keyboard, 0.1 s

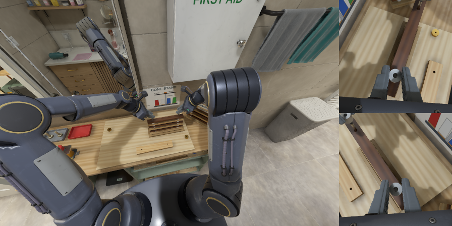R 58 531 472, -54 82 18, 31 0 95, 19. L -109 533 436, 51 82 26, 46 0 -89, 18. Base. Camera 743, 0 76 65, 100 0 0

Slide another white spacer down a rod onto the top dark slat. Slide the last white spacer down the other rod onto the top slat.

R> a1 f9 x8 L> f8 x8
